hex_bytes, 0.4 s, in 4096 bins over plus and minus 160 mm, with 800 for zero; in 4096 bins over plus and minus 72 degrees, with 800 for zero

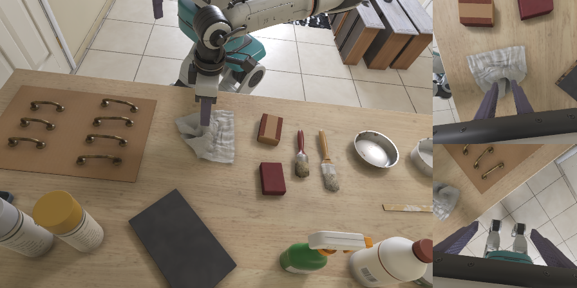R -169 416 750, 0 100 0, -65 0 76, 128. L 18 554 461, 0 100 0, -7 0 -100, 32. Camera 666, 7 83 55, 100 -8 0

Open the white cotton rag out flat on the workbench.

800800800800800800000A3775B9CB7FE7FF7D4632
